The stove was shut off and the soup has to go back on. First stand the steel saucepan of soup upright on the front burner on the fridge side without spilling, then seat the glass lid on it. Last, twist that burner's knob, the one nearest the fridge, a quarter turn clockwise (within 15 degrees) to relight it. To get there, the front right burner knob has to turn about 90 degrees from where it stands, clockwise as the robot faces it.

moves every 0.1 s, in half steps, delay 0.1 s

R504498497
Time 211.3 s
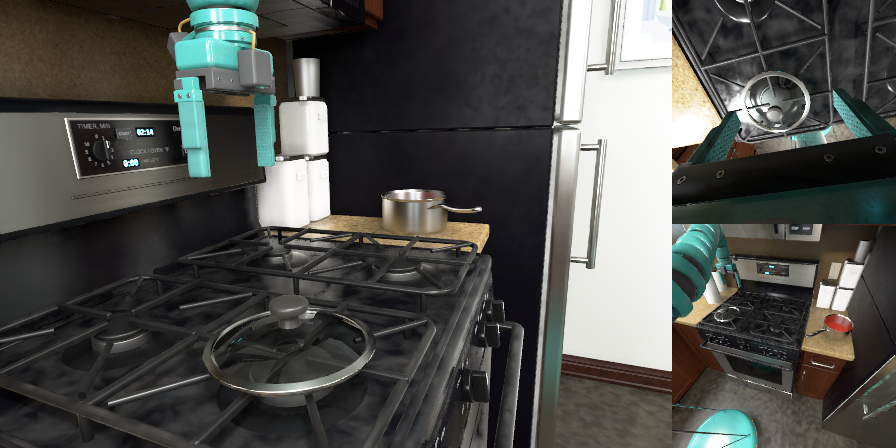C512 R475513377500600500542500591110e530443378

R501502504500500502500
R498508512499498504495
R494522529497494507500
R489534548497492509491
R488546569496490513500
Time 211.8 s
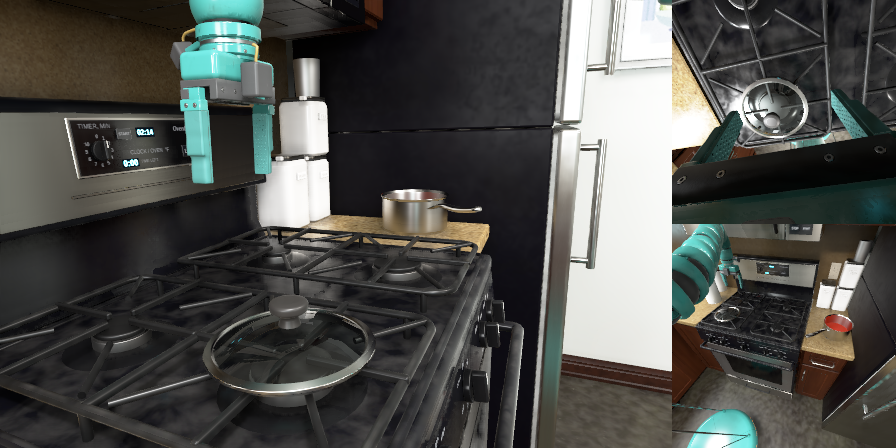C512 R473516382497600499539503592101e531446381

R488552583494488517495
R492552594495488519500
R497544600497490521496
R505542600497490519500
R510534604499492520496
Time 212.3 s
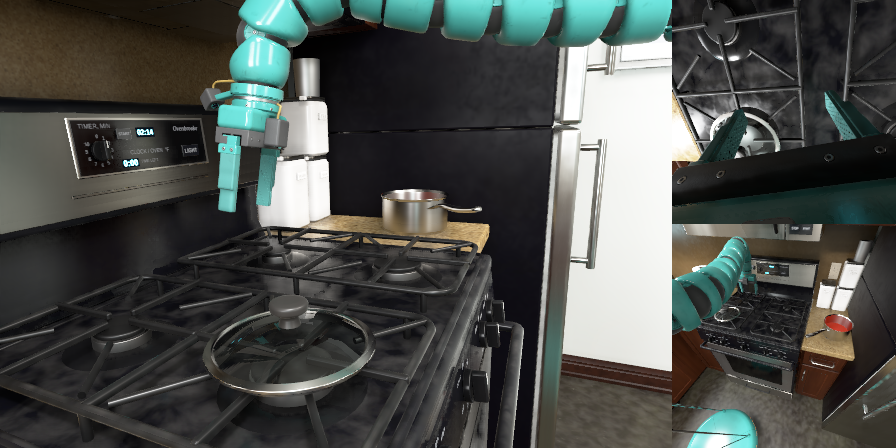C512 R471529405483598494529511595092e537462399

R516530607501494518500
R520522606503494518496
R526520607504496516500
R530516605504496516496
R538514602506496513500
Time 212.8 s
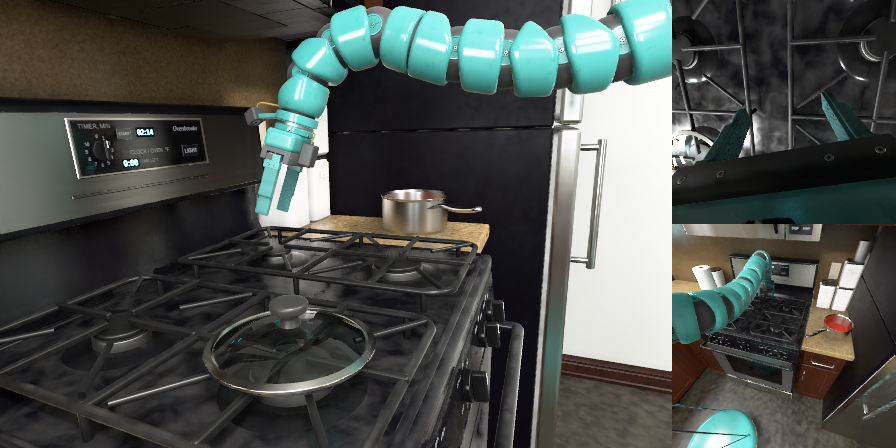C512 R476536432469595494522513597084e548477417

R542508603508498511497
R544506601508500511500
R549508598507500509496
R553506597507500509500
R557502599509500509497
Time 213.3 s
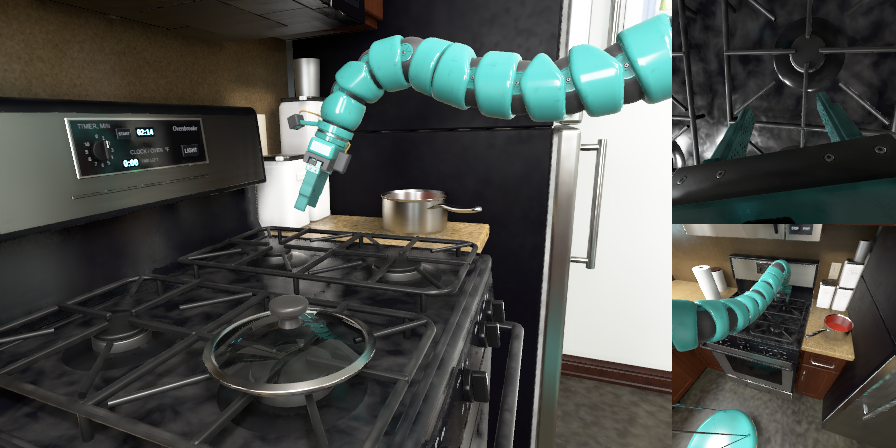C512 R489539462460592499519509598073e560486431

R561500594511500506500
R564500591511500504497
R570502589509500503500
R573502584509500503497
R577502583510502502500
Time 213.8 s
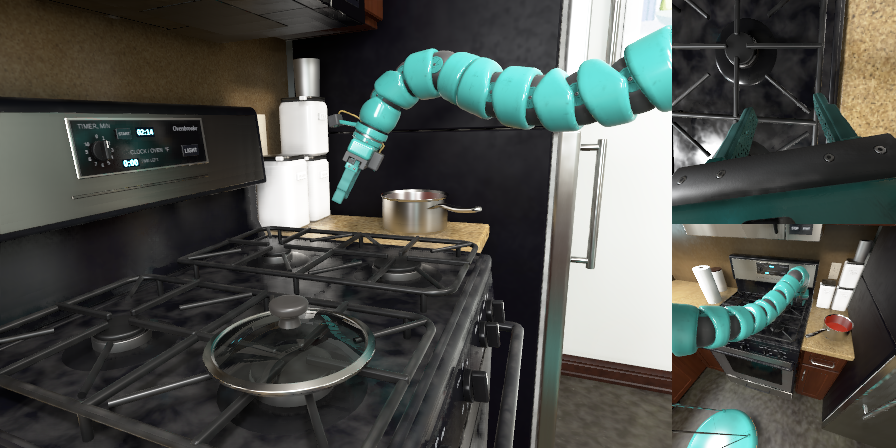C512 R506540487455589507518502598064e574490444

R577500579510502502497
R581496579510500500500
R585496578510500499497
R586496572510502499500
R589498569510502499500
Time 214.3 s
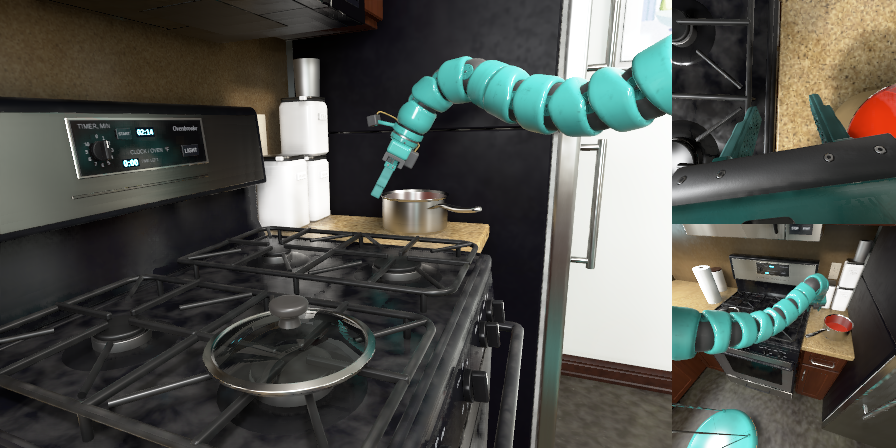C512 R528540509455588515519493598058e588493454

R586498562508502499500
R577498553508502497497
R558496538
R538496523504500497500
R520496511
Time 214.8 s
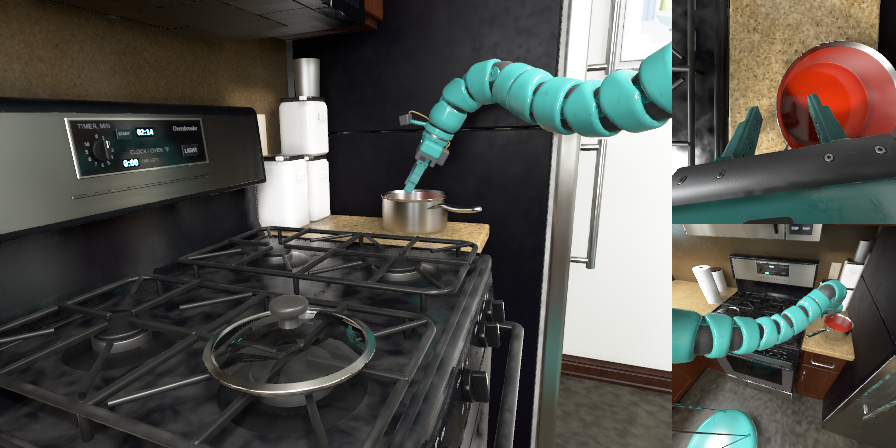C512 R547540523457588521520487597055e601493461

R509498503
hold
hold
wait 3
R501494496
R501494494
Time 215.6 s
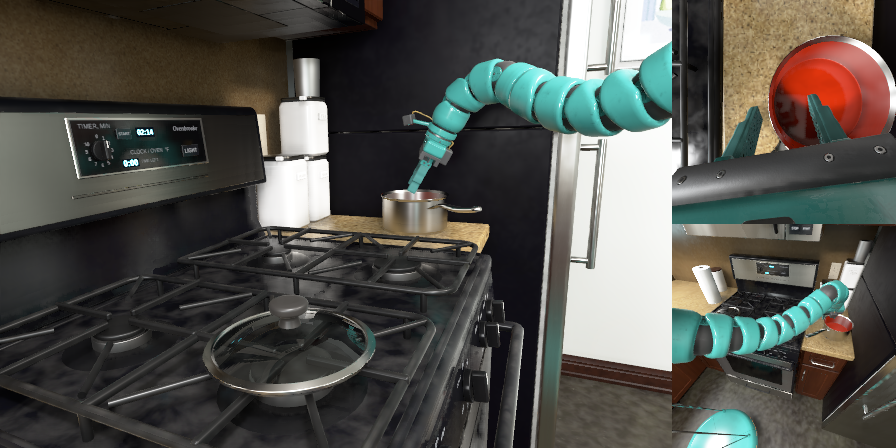C512 R549541524457588521520486597055e603493462

hold
hold
hold
R500504498
R497514496500500502494
R493528493
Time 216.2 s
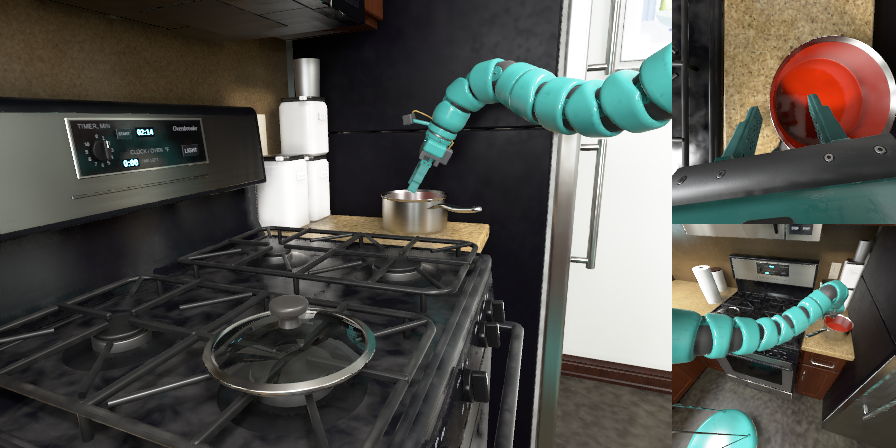C512 R549541523457588521520486597055e603493461

R491540491502500500489
R488548490
R491550491500500500496
R495544493
R499538494
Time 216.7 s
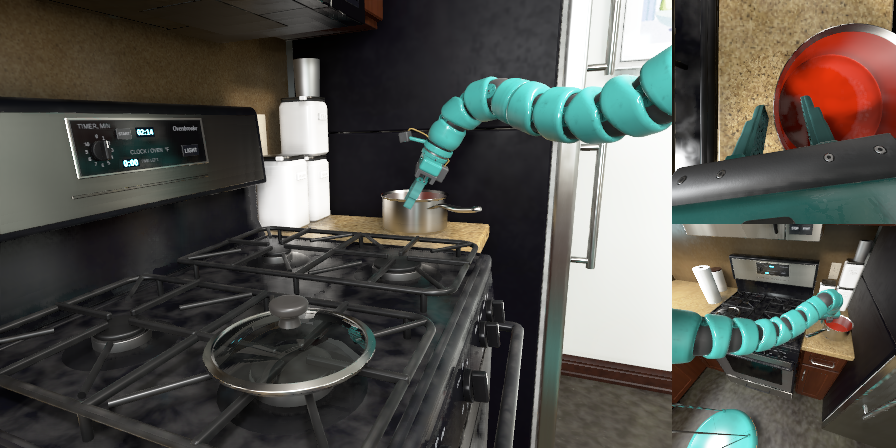C512 R546552522457588522520486597040e601499460

R499526496
R501516496
R501508496
R501502496500500500497
R501500496500500500497
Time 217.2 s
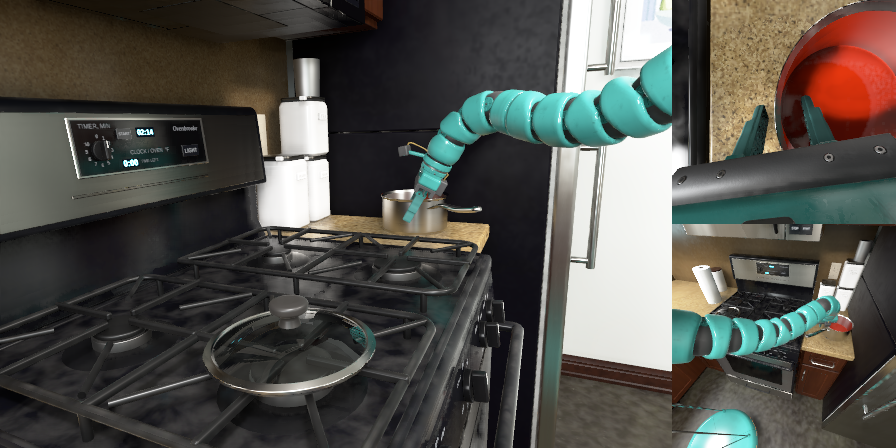C512 R546559522457588521520486597040e601501459

hold
hold
R502496498500500500463
hold
hold
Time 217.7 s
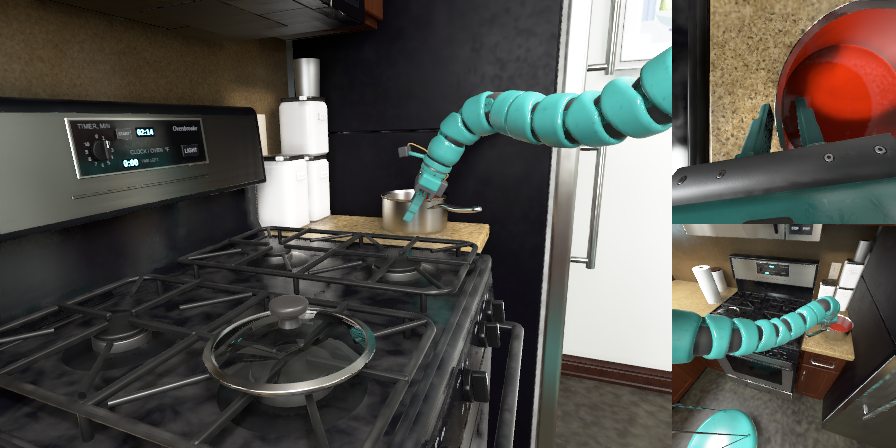C512 R546559522457588521520486597016e601501459

hold
hold
hold
R500492498
R499482496
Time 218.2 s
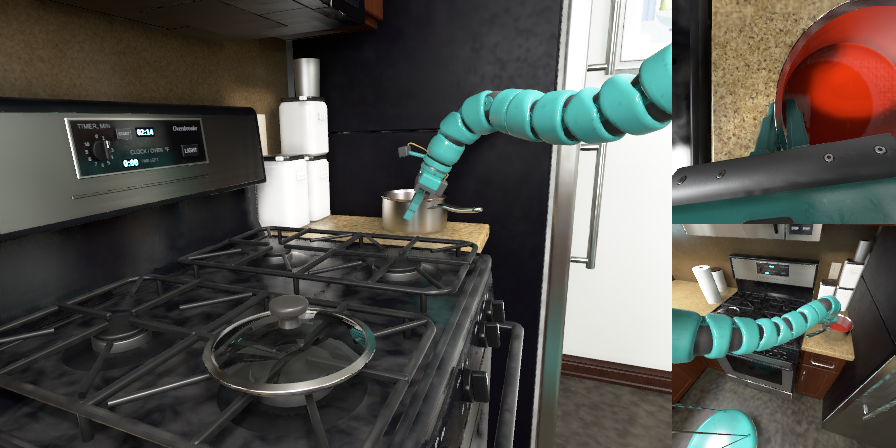C512 R546559522457588519520488597007e601500460

R499466494
R497450490506500501500
R496434488
R493430483
R488436472506502499500
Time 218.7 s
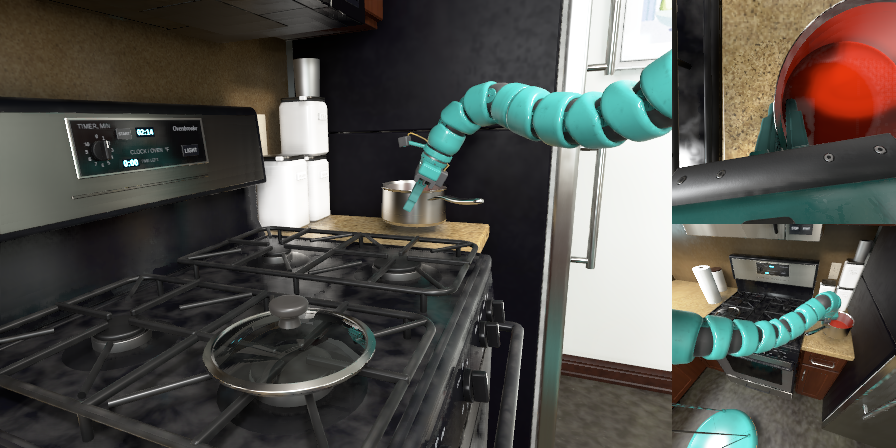C512 R546552520457588520521488597007e601500458

R483450454506504499500
R474468433504508501500
R467484418502510502500
R464492410502510502500
R466492408502510500500
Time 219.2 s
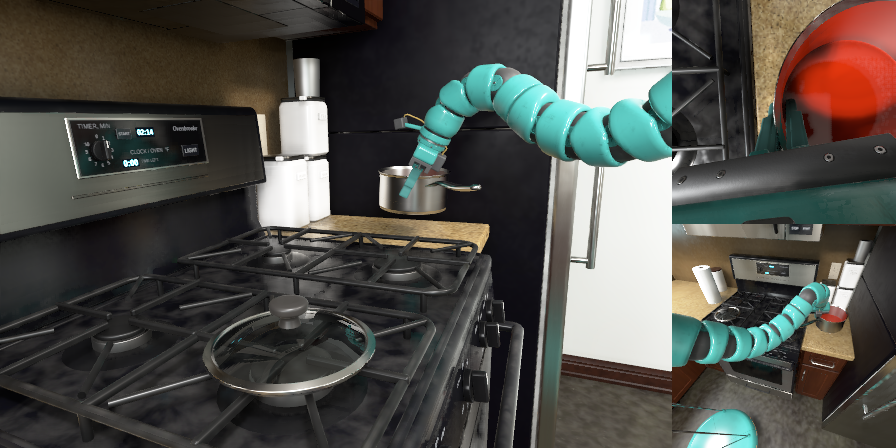C512 R541542506459588524528487595007e597504447

R466492408504512499500
R466490406504512499500
R468494406502512500500e461522419
R466490408502512502500
R466492406504512499500
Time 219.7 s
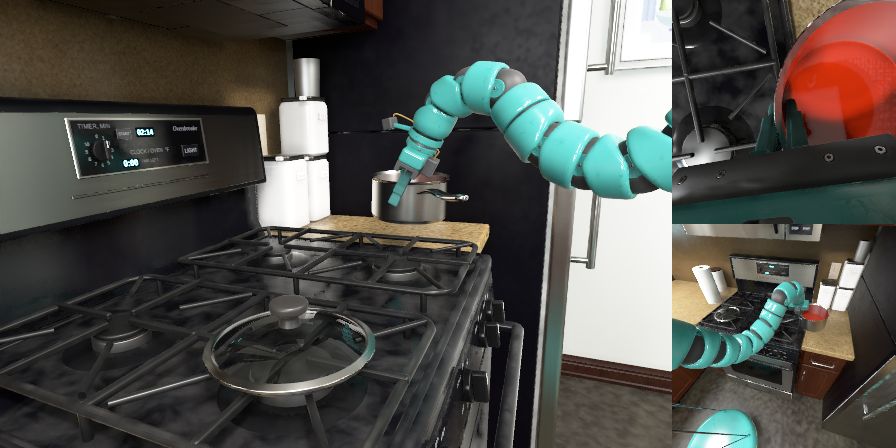C512 R532542482463588529540487591006e588512426

R468490406504512499500
R468490406504512499500
R468490408504512499500
R468490406504512499500
R470488405504512499500
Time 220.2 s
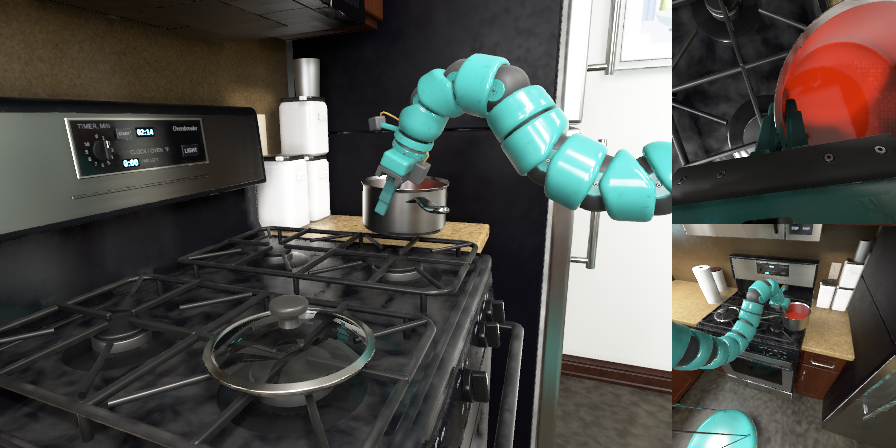C512 R523542457466588534552487585006e579515406

R473490413504510499500
R476494425504508499500e474500433
R481498438e478500435
R487500451e481498444
R493498467503500495500e486496460
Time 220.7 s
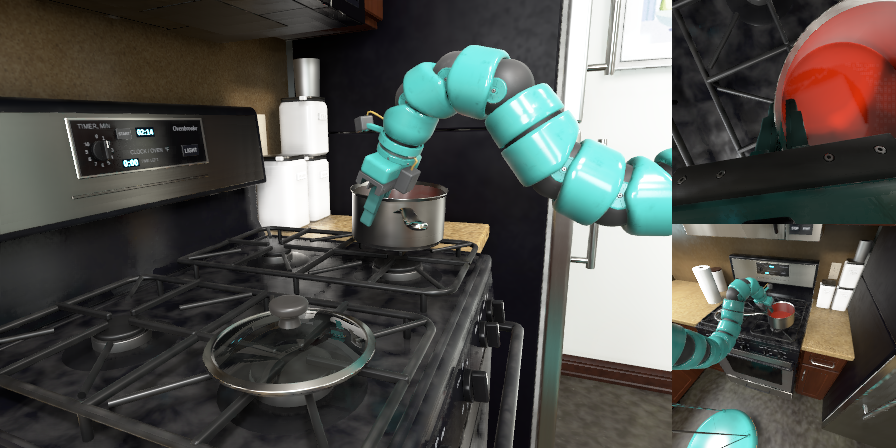C512 R515542437469587537559488580006e573516387

R497494478e486494474
R498492488e490494485
Re495498495
R502492498505500495500
hold
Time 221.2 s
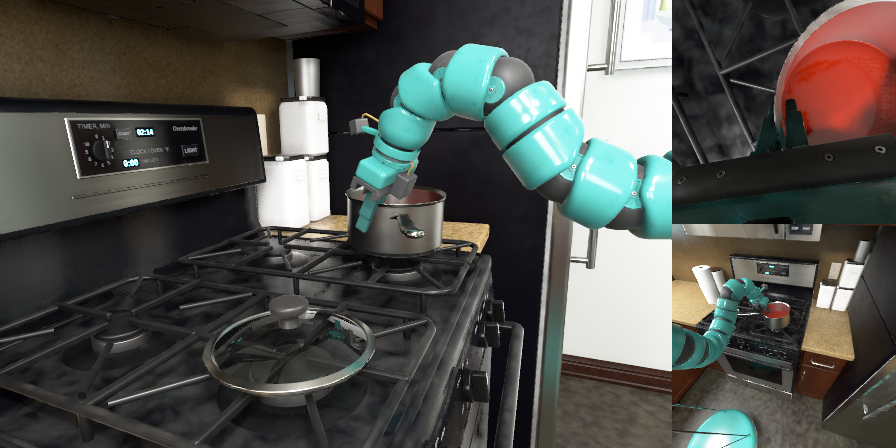C512 R514543432469588537559487580006e571516381

hold
R505500495501500496500e497498496
R509506493499500494500e497498492
R509510493497500494500e497498492
R509510493497500494500e497498492
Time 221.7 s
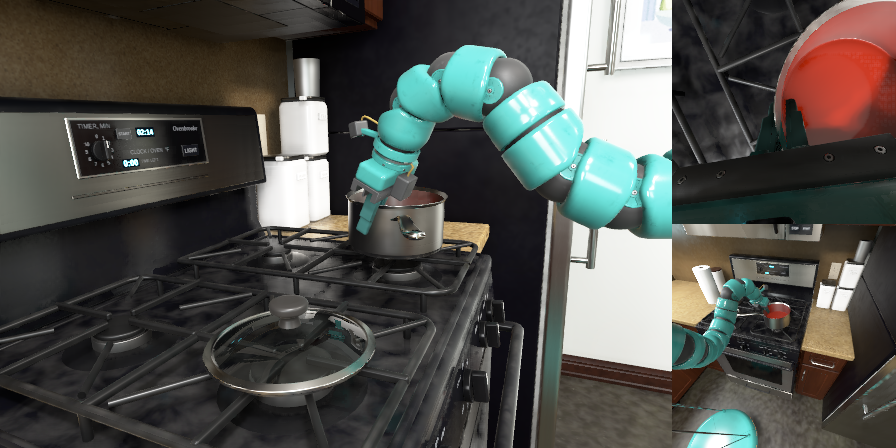C512 R514545432471589536559487580006e571516380

R507510495e497500490
R504510497500500498535e494498489
Re492494489
hold
hold
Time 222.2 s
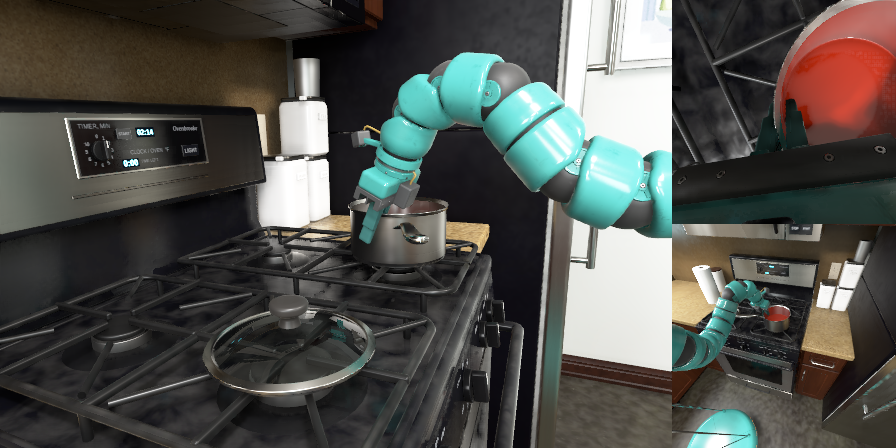C512 R515548431471590532559491580012e570515378

hold
hold
hold
hold
R499488496e495490493
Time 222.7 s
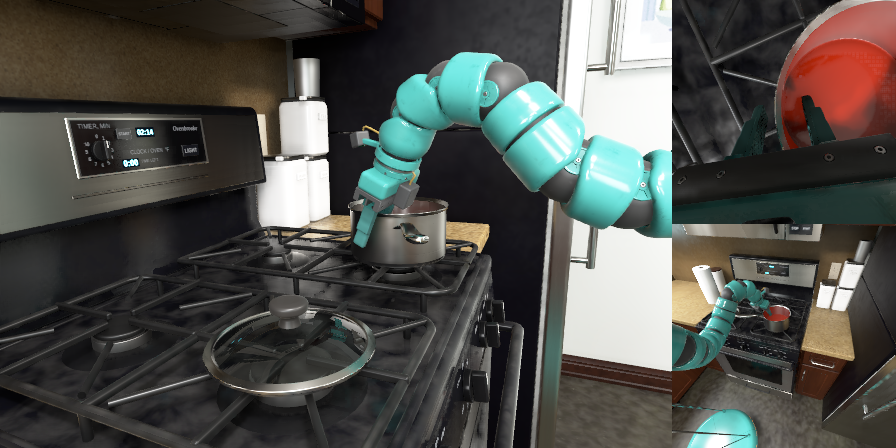C512 R515548431472590533559489580041e570515378

R499474496500498502500e490478489
R497452494501494504500e486464486
R497434490501492504503e481450479
R495422483501490506500e478440473
R492424471499486506509e482436464
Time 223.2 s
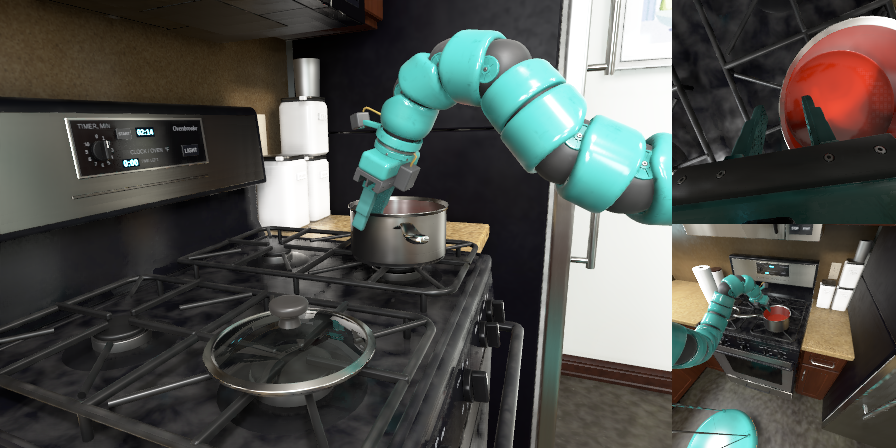C512 R514539431468589532556490582041e567508374

R485448440499482508500e496444436
R480472408500480510514
R479486390500478512500e528470403
R479490388502478514505e533478408
R479496386500476512500e533502424
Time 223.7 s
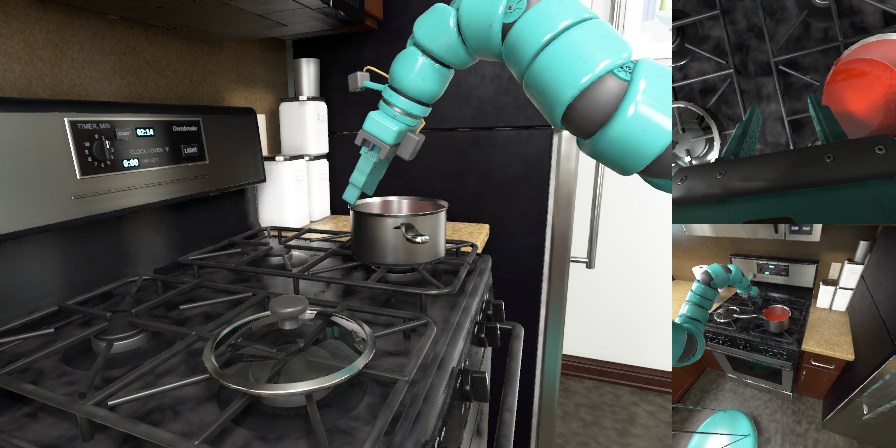C512 R510527413455586526543495590055e568496356

R477500388500476514504e531520439
R477510390500474514500e538526442
R479518390500472516504e541538451
R479524388500470516500e544538455
R480524392500472516500e545538461
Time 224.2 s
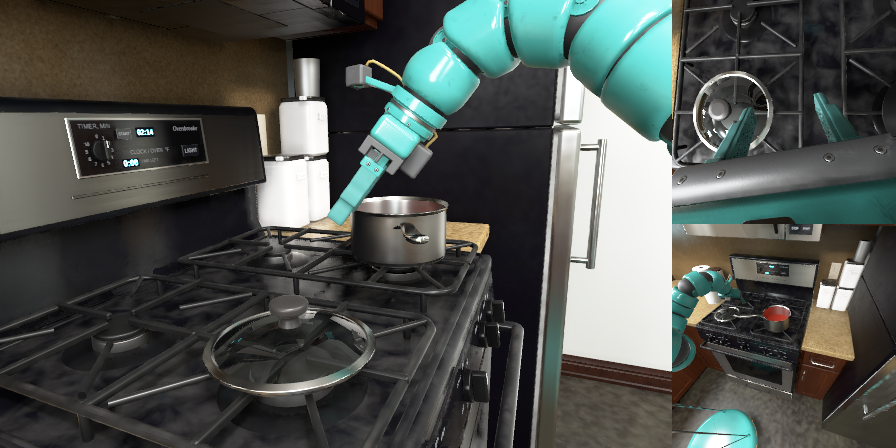C512 R504529384440579513520499598068e577500338

R483520403500474514500
R488516419500478512503
R491512443499486508500
R495506464499490506500e512518496
R497500482
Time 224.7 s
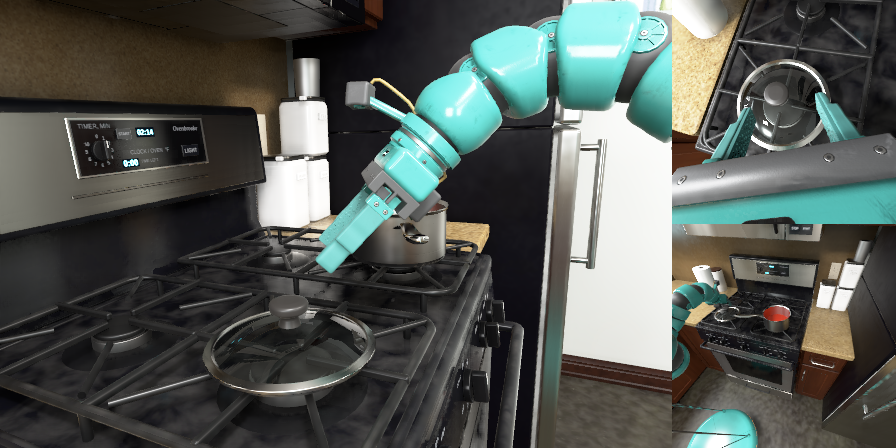C512 R499534361430572500500500600071e586506330

hold
hold
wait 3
R502500500
hold
hold
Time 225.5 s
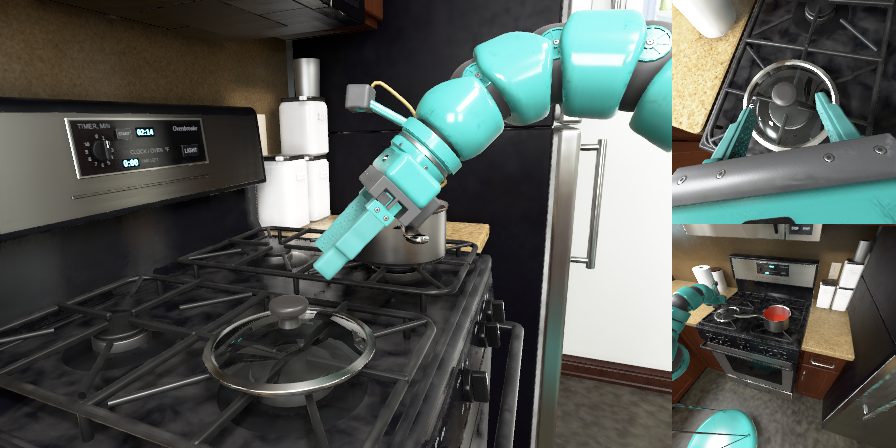C512 R499535359429571498497500600071e586508330

hold
R495506497
R489516496502500500494
R477532495
R465544497500500500491
R465548495
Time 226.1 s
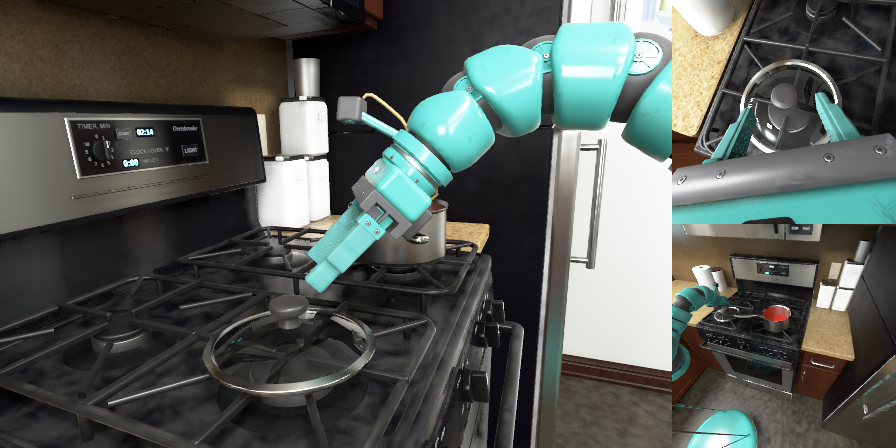C512 R495538359429571499497499600070e585510331

R469540497500500502497
R479530495
R486518498
R494510499
hold
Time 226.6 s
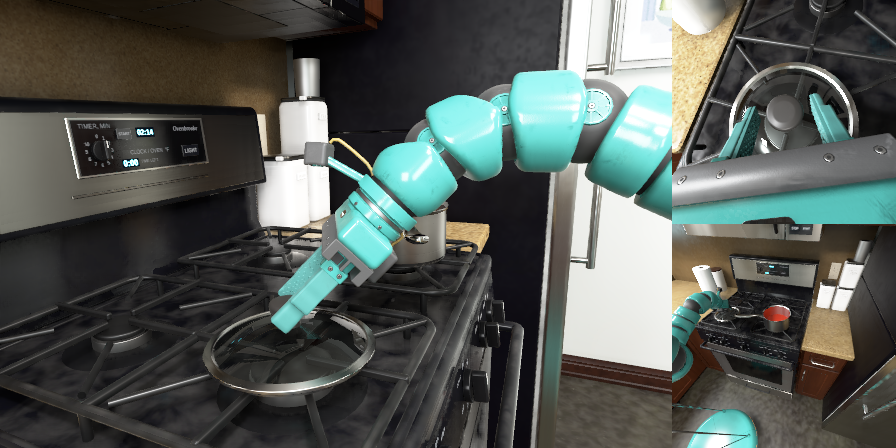C512 R487548358429571499497499600059e582515336

hold
R502500498500500500460
R502500498500500500460
R502498498500500500460
hold
hold
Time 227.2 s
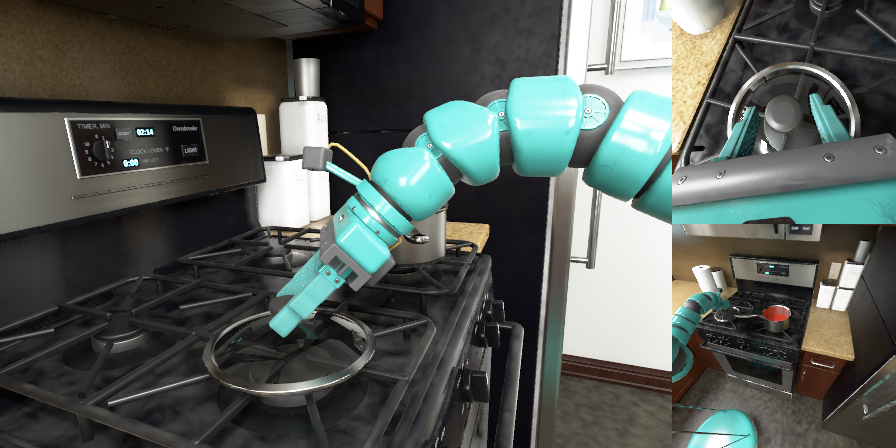C512 R487549358429570498497500600059e582515336

R502500498500500500460
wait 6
R502494500
R502482500e500480500
R500462498e498462500
R502450498e498452498
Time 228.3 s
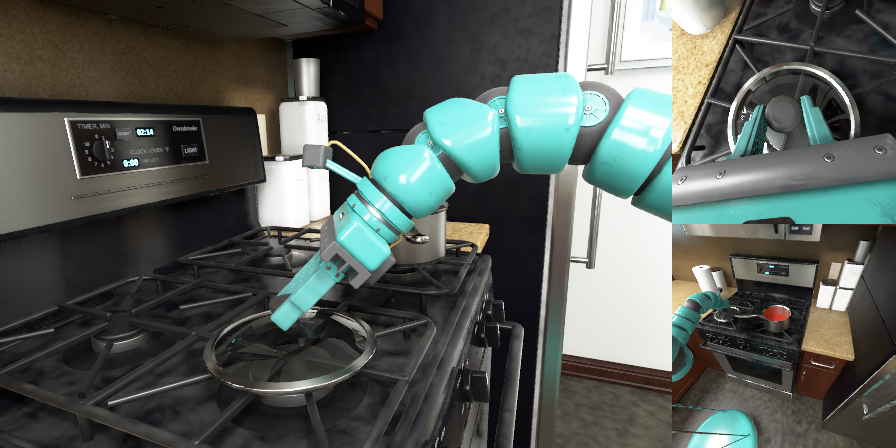C512 R487548359429571498497500600040e582514336

R504446497e498454498
R502450498e498456500
R500462498e500462502
Re501480504
R504494499
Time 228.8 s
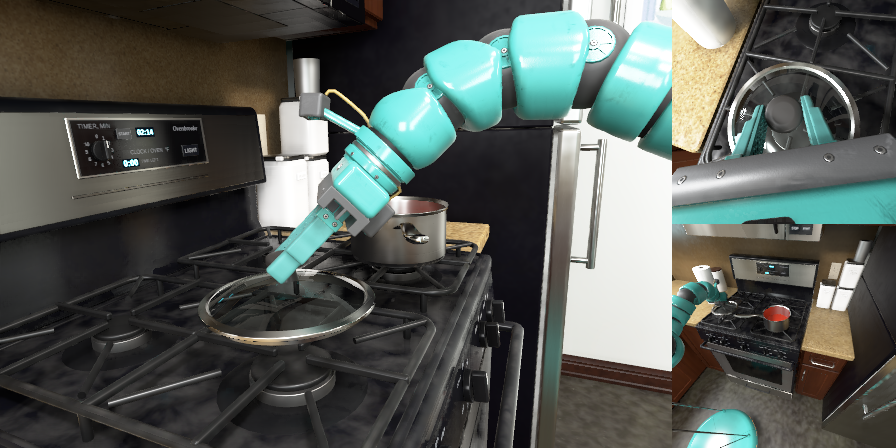C512 R487536358429571498497500600040e582502336

hold
hold
hold
R502486500
R505472503
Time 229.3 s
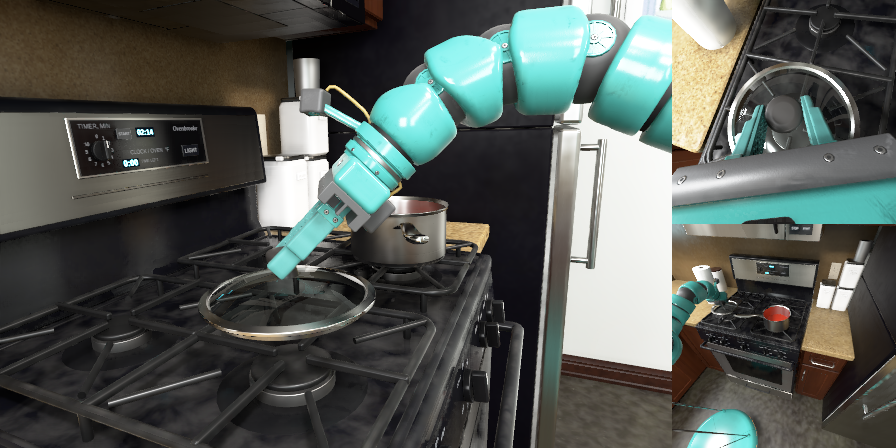C512 R487535359429571498497500600040e582501336

R508450511500502500500
R510434523
R519432546500506500500
R529444572500508502500
R540468589500508502500
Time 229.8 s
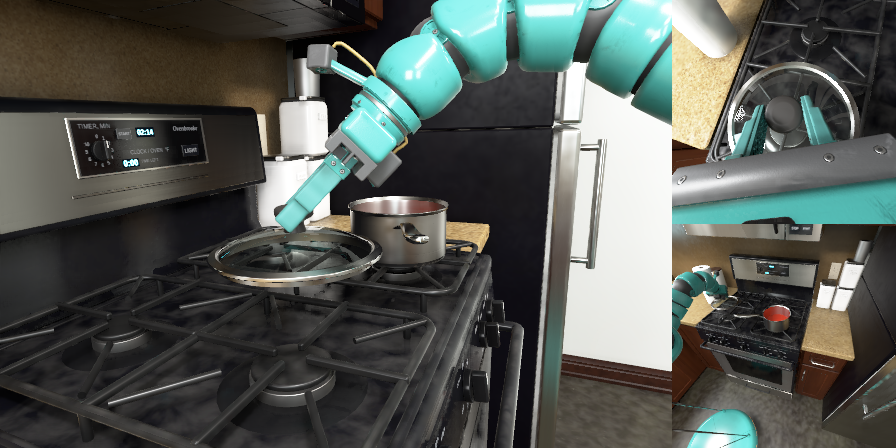C512 R490523364430571499499500600040e580495337

R544490601502510500500e500502542
R546498604502510500500e501504546
R544498605500510500500e500506555
R546498604500510500500e501508559
R546498604502510502500e501508561
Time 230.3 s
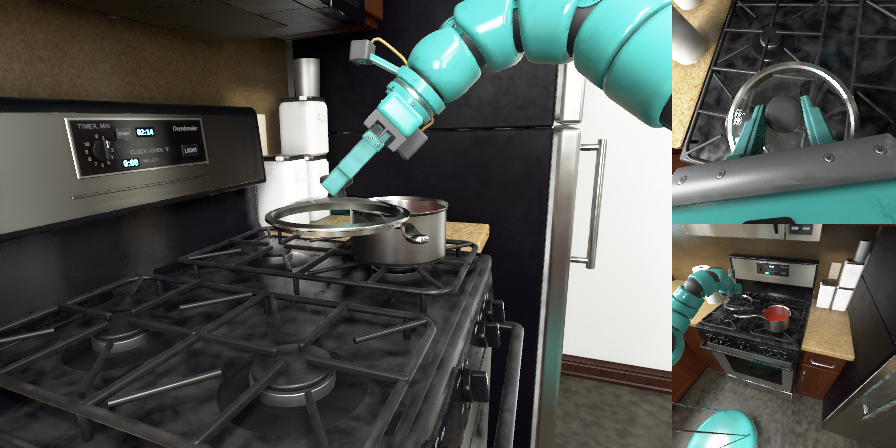C512 R502520390430571505507500600040e580496348

R546496602502512502500
R546498602500512500500
R546500602500510500500
R548500602502510500500
R547498600502510500500e503498570
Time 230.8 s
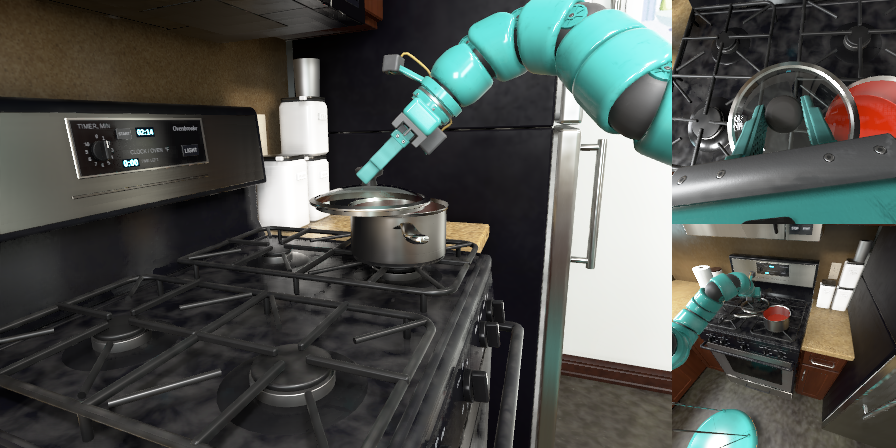C512 R514520417430571511516500599040e581498365

R545496596500510500500e503494570
R541496587500508500500e504496566
R537498571502508500500
R526498549
R517496530500504500500
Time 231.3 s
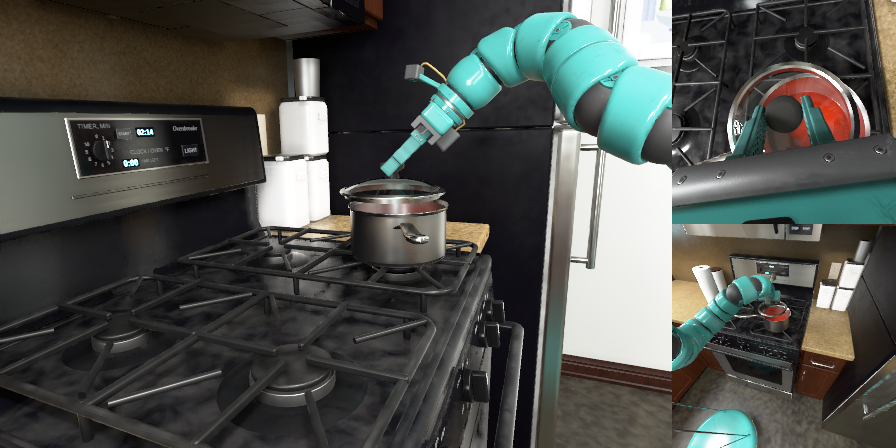C512 R525521442431571517524500597040e583498382

R508494513
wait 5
R501496496
hold
hold
hold
